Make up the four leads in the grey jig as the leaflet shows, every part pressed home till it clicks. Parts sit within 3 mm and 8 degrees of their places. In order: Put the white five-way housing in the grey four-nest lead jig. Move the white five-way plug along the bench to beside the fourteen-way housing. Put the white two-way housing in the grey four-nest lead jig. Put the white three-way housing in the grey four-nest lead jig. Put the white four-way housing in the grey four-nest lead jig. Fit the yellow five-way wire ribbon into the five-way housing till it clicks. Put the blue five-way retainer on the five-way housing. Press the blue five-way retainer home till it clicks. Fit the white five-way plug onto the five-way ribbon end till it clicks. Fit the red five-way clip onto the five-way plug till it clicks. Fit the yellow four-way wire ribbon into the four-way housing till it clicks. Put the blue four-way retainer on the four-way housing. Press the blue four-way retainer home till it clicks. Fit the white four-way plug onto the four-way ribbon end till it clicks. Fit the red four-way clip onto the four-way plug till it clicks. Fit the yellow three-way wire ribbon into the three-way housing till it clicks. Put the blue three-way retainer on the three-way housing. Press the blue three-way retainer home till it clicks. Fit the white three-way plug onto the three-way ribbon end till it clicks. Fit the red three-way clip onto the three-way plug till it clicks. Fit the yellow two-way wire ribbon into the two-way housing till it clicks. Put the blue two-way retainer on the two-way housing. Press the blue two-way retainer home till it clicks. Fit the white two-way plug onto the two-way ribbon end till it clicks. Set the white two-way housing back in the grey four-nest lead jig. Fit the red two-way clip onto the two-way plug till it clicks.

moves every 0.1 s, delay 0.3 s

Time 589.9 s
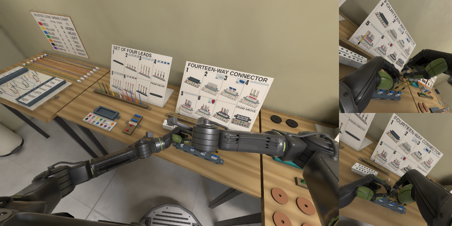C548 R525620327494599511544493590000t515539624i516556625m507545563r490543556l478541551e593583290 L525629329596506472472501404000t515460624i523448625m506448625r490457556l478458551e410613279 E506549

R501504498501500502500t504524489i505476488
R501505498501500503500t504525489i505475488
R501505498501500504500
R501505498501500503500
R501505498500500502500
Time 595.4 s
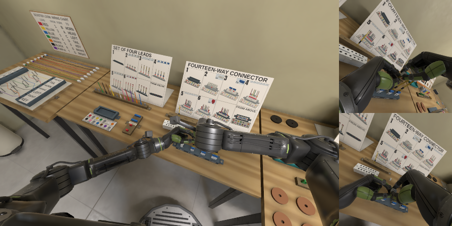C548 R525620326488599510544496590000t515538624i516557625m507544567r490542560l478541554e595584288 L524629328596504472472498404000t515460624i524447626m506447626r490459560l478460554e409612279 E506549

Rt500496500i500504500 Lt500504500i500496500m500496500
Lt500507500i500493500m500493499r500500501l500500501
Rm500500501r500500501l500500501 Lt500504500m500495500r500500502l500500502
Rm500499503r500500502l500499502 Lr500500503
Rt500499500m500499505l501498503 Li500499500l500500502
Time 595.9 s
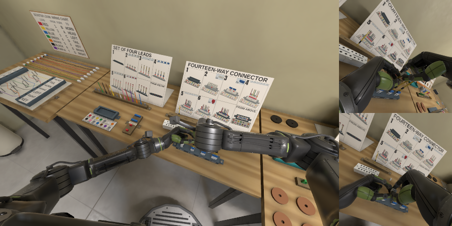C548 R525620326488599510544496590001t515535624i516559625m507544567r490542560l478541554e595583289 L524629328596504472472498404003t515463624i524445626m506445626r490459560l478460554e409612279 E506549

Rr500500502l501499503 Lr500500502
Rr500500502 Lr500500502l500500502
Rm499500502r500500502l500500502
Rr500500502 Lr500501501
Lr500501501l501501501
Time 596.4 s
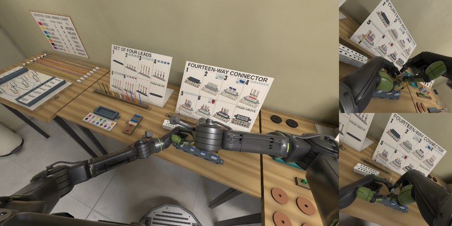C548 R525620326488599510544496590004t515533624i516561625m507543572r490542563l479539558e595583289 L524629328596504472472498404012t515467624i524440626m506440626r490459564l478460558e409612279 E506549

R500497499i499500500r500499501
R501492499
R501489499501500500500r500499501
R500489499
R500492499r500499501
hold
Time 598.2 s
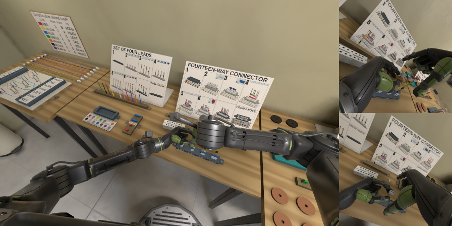C548 R525616326488599511544495590071t515488623i515606624m506543574r490540566l478539559e595582290 L524629328596504472472498404012t515467625i524440626m506440626r490460566l479461559e409612279 E506549

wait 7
R506491510t500511501i500484500
R514485521500499500500i500483498
R527488527499498499500t500512500i500485494
R539496528499497499500t500510496i501486484e530484482
R545507522499497499500t500512489i501488486e533488475
R546518514499498499500t501512484i501490491e530495471
R544529506499499499500t501510486i501491497e526501469
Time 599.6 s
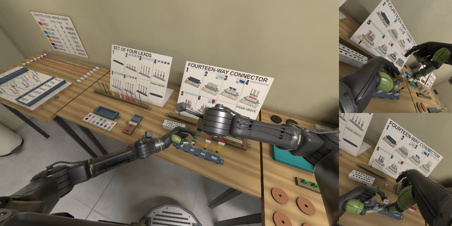C548 R534612336489599509542496591048t515501624i515586620m506543574r490540566l478539559e604576285 L524629328596504472472498404012t515467625i524440626m506440626r490460566l479461559e409612279 E506549

R541534501499499498500t501512492i502488499
R537538497498498497500t501510497i501495500
R533540495498498496500t501511499i500495500
R527541495497499495500i500497500
R520539495497499495500t500505500
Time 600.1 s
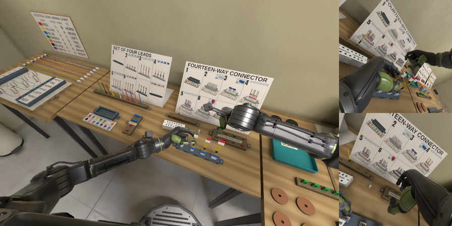C548 R555624342491599507539497592022t517518607i517568607m506543574r490540566l478539559e615575273 L524629328596504472472498404012t515467625i524440626m506440626r490460566l479461559e409612279 E506549

R510531497498500496500t499496500e498507499
R503521498499500498500t500500499i501494498m500501498r500500498l501501499
R500509499t500502500i500499500m500501501r500501500l500500501
R499502499r500500501l500500501
R499499499t500501500i500500501m500500501r500500501
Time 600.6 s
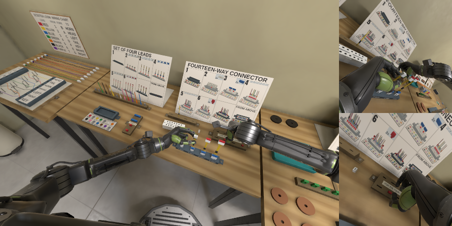C548 R569647340499600501537499593011t517527606i518563608m506543574r490540566l478539559e617580266 L524629328596504472472498404012t515467625i524440626m506440626r490460566l479461559e409612279 E506549

Rt500503498i500496498m500500498r500500498l501500498
Rt500501500i499500500m501500500r500500499l501500500
Rm500500501r500500501
Rr500500501l500500501
Ri500501500
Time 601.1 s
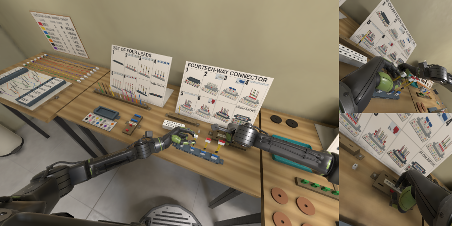C548 R569648339499600501537499593006t517531606i518561607m506544573r490540566l479539559e617581266 L524629328596504472472498404012t515467625i524440626m506440626r490460566l479461559e409612279 E506549

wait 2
R499503500500501499500
R499507500499501499500
R499510500
R499509500
R499505499
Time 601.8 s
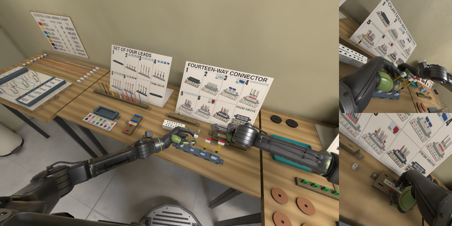C548 R569649340500600501537499593006t517532606i518562607m506544574r490540566l479539560e616581266 L524629328596504472472498404012t515467625i524440626m506440626r490460566l479461559e409612279 E506549

hold
hold
Rt500505500i500496500
hold
Ri500496500
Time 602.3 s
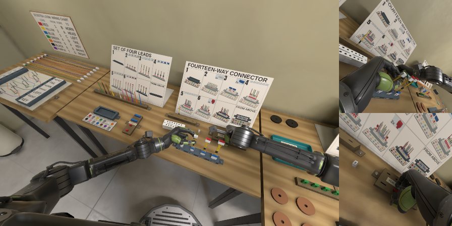C548 R568653340500600500538500593006t517532606i518562607m506544574r490540566l479539560e615583267 L524629328596504472472498404012t515467625i524440626m506440626r490460566l479461559e409612279 E506549

Ri500496500
Ri500496500
Rt500496500i500496500
Ri500495500
hold
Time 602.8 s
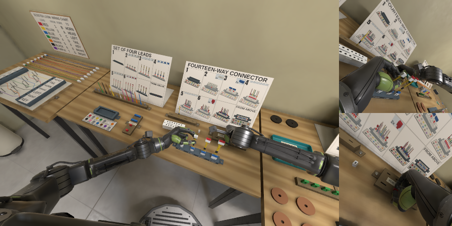C548 R568653340500600500538500593000t517537606i518558608m506543574r490540566l479539560e615583267 L524629328596504472472498404012t515467625i524440626m506440626r490460566l479461559e409612279 E506549

Rt501500500i500500499
Rt501504499i501499499m500500499r500500499l500500499
Rt500505498i500498498m500500497r500500497l500500497
Rl501500497
Rt500503499i500497499m500500497r500500497
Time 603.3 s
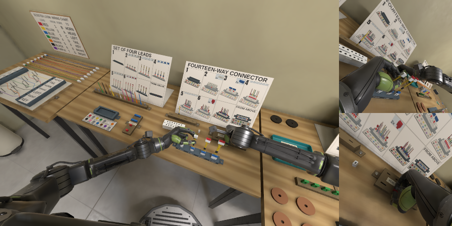C548 R568653340500600500538500593000t518533606i519554607m506543574r490540566l479539560e615583267 L524629328596504472472498404012t515467625i524440626m506440626r490460566l479461559e409612279 E506549

Rm500500497r500500497l501501498
Rm500500497l500500498
Ri501496498m500500497r500500497l500500498
Rm500500497l500500498
R499495499
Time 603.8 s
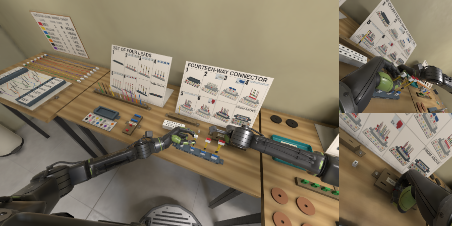C548 R568653340500600500538500593000t518536605i519553607m506544569r490540562l479540556e615583267 L524629328596504472472498404012t515467625i524440626m506440626r490460566l479461559e409612279 E506549

R499488499m500501498r500501499l500501499
R495478497
R488469495i500497499r499501499
R479463493r499501499l500501500
R472461492501500500500e495491515
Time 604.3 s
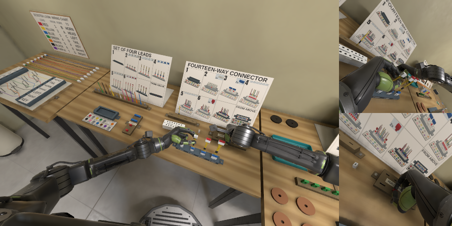C548 R568648339500600500538500593000t518536606i519553607m506544565r490541559l479540553e616581267 L524629328596504472472498404012t515467625i524440626m506440626r490460566l479461559e409612279 E506549

R469462491
R466464492
R463466492
R461469492500500500500
R459471490
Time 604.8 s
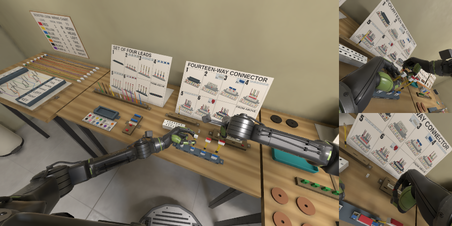C548 R555630336500600501538499593000t518536606i519553608m506545565r490542558l478541553e614578272 L524629328596504472472498404012t515467625i524440626m506440626r490460566l479461559e409612279 E506549

R458473488e469497530
R461480487501500500500e469497527
R465491485e472495523
R476502487e482492516
R490510493e493490508
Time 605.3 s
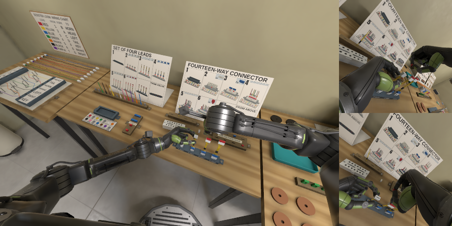C548 R532614330500600502538498593000t518536606i519553608m506545565r490542558l478541553e598577290 L524629328596504472472498404012t515467625i524440626m506440626r490460566l479461559e409612279 E506549

R498512498500500501500e501493502
hold
R501500499
hold
Rt501502500i501497498m500500501r500500501
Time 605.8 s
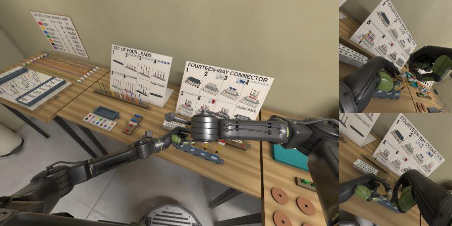C548 R526617327499600502538498593000t518536606i519553608m506545565r490542558l478541553e593574294 L524629328596504472472498404012t515467625i524440626m506440626r490460566l479461559e409612279 E506549

hold
hold
hold
hold
R501500500500501500500 Lt500495500i500506500m500505500
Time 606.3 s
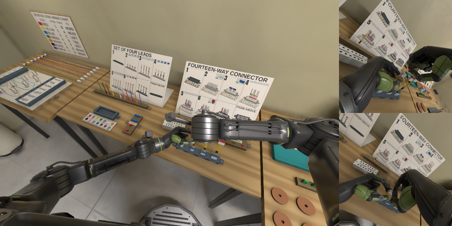C548 R526617327499600502538498593000t518535606i519553608m506545566r490542559l478541553e593574294 L524629328596504472472498404012t515467625i524440626m506440626r490460566l479461559e409612279 E506549

R502500501501503501500
R501500501 Lt500495500i500506500m500506500
Lt500495500i500506500m500506500
R500499499 Lt500495500
Lt500498499i499503499m500502499
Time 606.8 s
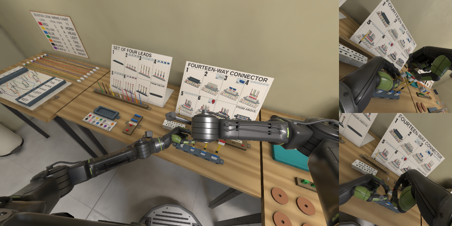C548 R526618327498600503540498592000t518535606i520553608m506545566r490542559l478541553e593574294 L524629328596504472472498404004t515463625i524445626m506444626r490460566l479461559e409612279 E506549

L500497500t501492497i499504498m500503497r500500499l500500499
L501496500t501486494i498505497m500506496r500500497l500500497
L501495501t502483494i499503498
L500495501t502484494i499502498r500500497l501500497
L500496500i500503498r500500497l501499498
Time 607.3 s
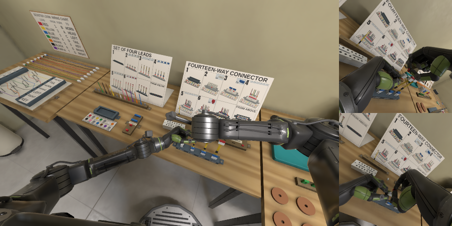C548 R526618327498600503540498592000t518535606i520553608m506545566r490542559l478541553e593574294 L524628328596504472472498404000t515462625i523450625m506448625r490460565l479461559e409612279 E506549

Li500503498m499506497l501499498
Lt503485495i500503498r500500497l500500498
hold
Li499502498r499499497l500500498
hold
